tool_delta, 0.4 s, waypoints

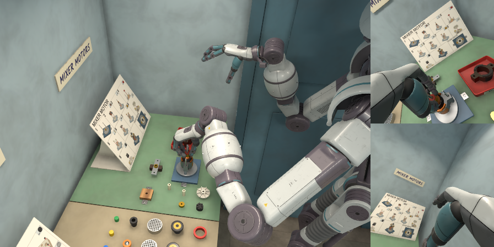R 150 733 1277, -57 81 11, -74 -57 36, 119, tips 21 -14 152, 30 130 154, 6 130 154. L 18 1033 1060, 4 100 -2, 99 -4 -15, 11, tips 21 -36 153, 34 -68 155, 9 -67 154. Base. Camera 1156, 1 63 77, 100 -1 0

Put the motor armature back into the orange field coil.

R500499500499499500500t500500500i500500500m500500500 L500500509500500500489t501488496i498508497m499506497 B500500500
